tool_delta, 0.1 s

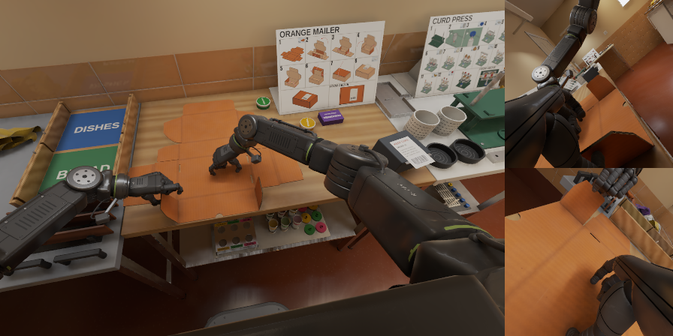R -88 613 428, 0 100 0, -99 0 -17, 43, tips 13 1 100, 13 77 101, 5 37 62, -8 33 55, -18 33 50. L -222 560 302, 44 89 9, -86 45 -23, 32, tips 12 -8 91, 13 -69 92, 5 -36 62, -8 -34 55, -18 -33 50. Base. Head -10 54. Camera 624, 0 81 59, 100 0 0

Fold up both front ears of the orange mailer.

R501499509500500500499t499501500i499500500m500500500r499500500l500500500 L512464518501501505499t501499500i500500500m500500500r500500500l500500500 B500500500
